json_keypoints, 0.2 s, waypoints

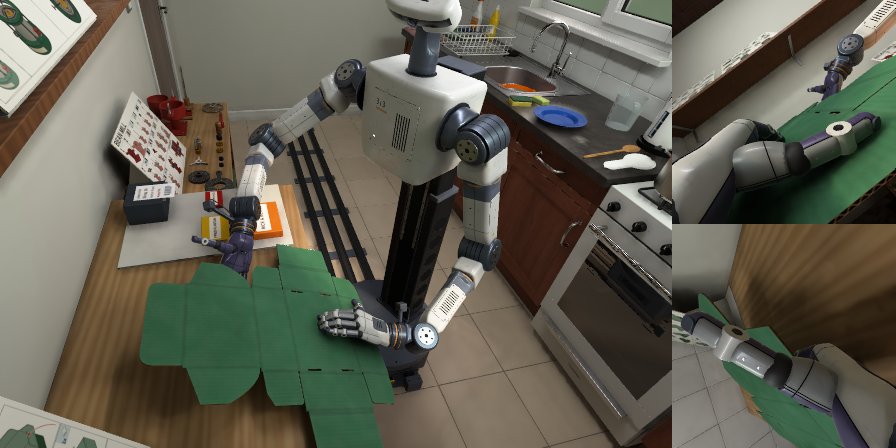R 630 23 950, 27 95 18, 60 -2 -80, 67, tips 123 19 41, 21 106 124, 6 96 127, -12 100 122, -29 104 102. L 491 210 827, 72 -53 -45, -31 33 -89, 66, tips 117 -18 62, 21 -100 125, 3 -97 125, -12 -100 122, -29 -103 103. Base. Camera 886 635 1654, -52 -57 -64, -77 64 5
{"right": {"points": [598.0, -90.6, 928.7, 604.1, 23.7, 985.1, 656.3, 22.1, 915.8], "thumb": [123.3, 19.2, 41.1], "index": [21.3, 105.6, 124.3], "middle": [5.7, 96.4, 126.8], "ring": [-12.4, 100.3, 121.6], "little": [-29.2, 104.2, 101.9]}, "left": {"points": [403.9, 273.4, 880.9, 477.1, 224.2, 789.1, 504.0, 196.2, 865.3], "thumb": [116.9, -17.8, 62.4], "index": [21.1, -99.8, 125.2], "middle": [3.2, -96.9, 124.8], "ring": [-12.4, -100.5, 121.5], "little": [-29.0, -102.9, 102.8]}, "base": [0.0, 0.0, 0.000]}

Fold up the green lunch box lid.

{"right": {"points": [601.6, -90.8, 929.6, 606.4, 23.5, 985.9, 659.0, 22.4, 917.4], "thumb": [123.8, 19.1, 41.2], "index": [21.4, 105.8, 124.4], "ring": [-12.5, 101.8, 121.6], "little": [-28.1, 104.3, 102.2]}, "left": {"points": [410.7, 268.3, 896.7, 470.8, 228.6, 791.7, 507.6, 193.9, 860.6], "thumb": [115.7, -16.2, 65.5], "index": [21.6, -99.8, 125.5], "middle": [3.1, -93.7, 124.9], "ring": [-12.6, -101.9, 121.5], "little": [-28.1, -104.4, 102.2]}}
